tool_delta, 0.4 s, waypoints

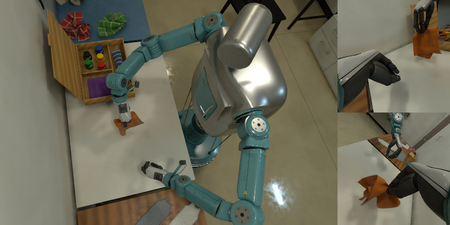R -67 1093 381, 0 100 0, 22 0 -98, 0, tips 13 35 125, 18 50 125, 5 51 125. L 55 1163 187, -16 85 50, 98 18 2, 5, tips 15 -37 124, 21 -56 126, 4 -57 125. Base. Camera 1275, 11 92 36, 99 -12 0

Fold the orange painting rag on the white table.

R498504496499500522499t505522492i502488495m500494497 L500500500500500500501t500500500i500500500m500500500 B500500500
